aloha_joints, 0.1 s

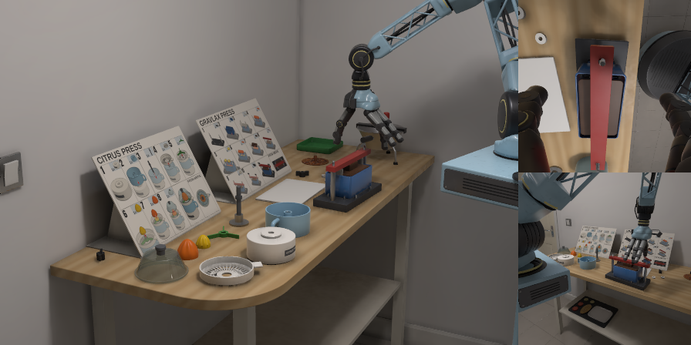R joints 50 45 61 112 131 -56 23, 654 -56 183, -3 -1 -100, -98 -21 3, 149, tips 0 -87 177, 30 125 156, 0 85 179, -30 125 157. Torso joints 584. Base. Camera -858 1964 813, 67 -68 -28, -71 -70 0
[0.874, 0.783, 1.067, 1.951, 2.292, -0.978, 0.409, 0.98, 0.000, -0.087, 0.177, 0.030, 0.125, 0.156, 0.000, 0.085, 0.179, -0.030, 0.125, 0.157, 0.584, 0.000, 0.000, 0.000]

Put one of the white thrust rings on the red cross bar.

[0.910, 0.797, 1.064, 1.954, 2.185, -0.909, 0.292, 0.87, 0.000, -0.078, 0.176, 0.030, 0.125, 0.157, 0.000, 0.075, 0.178, -0.030, 0.125, 0.156, 0.584, 0.000, 0.000, 0.000]
